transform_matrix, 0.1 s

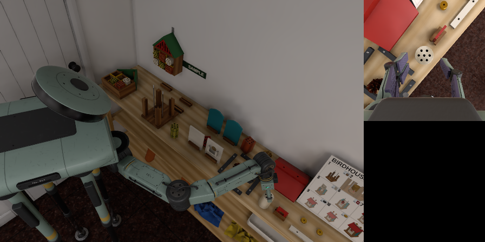R 844 -365 134, 32 -16 -93, -44 -90 0, 71. Base. Camera 202 -696 1187, 30 61 -73, 92 -38 6
matrix: 0.840 -0.435 0.323 0.844 -0.406 -0.900 -0.158 -0.365 0.360 0.002 -0.933 0.134; gripper: 0.071
base: 0.000 0.000 0.000

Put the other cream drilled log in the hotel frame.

matrix: 0.841 -0.435 0.323 0.845 -0.405 -0.900 -0.158 -0.363 0.359 0.002 -0.933 0.134
